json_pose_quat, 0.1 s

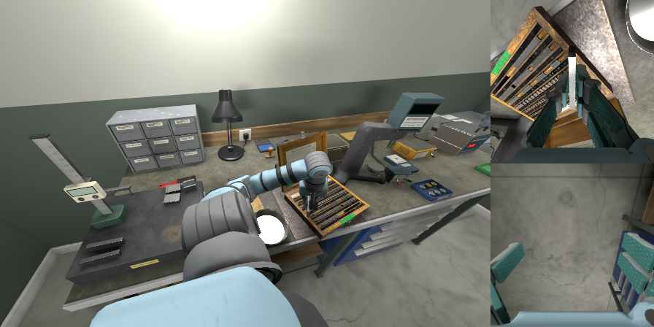R 553 -211 1076, 0 0 -100, 0 100 0, 120. L 375 401 1015, 22 13 -97, -86 49 -13, 9. Camera 42 84 1529, 19 75 -63, 97 -25 0
{"right": {"position": [0.553, -0.211, 1.076], "rotation": [0.002, 0.000, -1.000, 0.000], "gripper": 0.120}, "left": {"position": [0.375, 0.401, 1.015], "rotation": [0.129, -0.504, 0.854, -0.002], "gripper": 0.009}}

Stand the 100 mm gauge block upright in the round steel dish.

{"right": {"position": [0.553, -0.212, 1.076], "rotation": [0.000, 0.000, -1.000, 0.000]}, "left": {"position": [0.336, 0.397, 1.016], "rotation": [0.113, -0.570, 0.813, 0.015], "gripper": 0.000}}
